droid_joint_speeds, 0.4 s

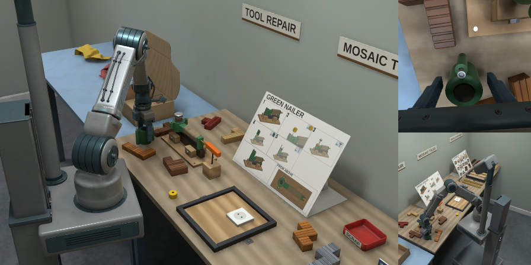R joints -53 44 14 99 -15 40 62, 297 477 37, 0 -1 -100, 23 -97 1, 75. Torso joints 560. Base. Camera -5 -1241 980, 26 84 -48, 95 -30 0

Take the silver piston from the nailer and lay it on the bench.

[-0.19, -0.25, -0.20, -0.05, -0.06, 0.29, 0.36, 0.35, -0.001, 0.000, 0.000, 0.000]
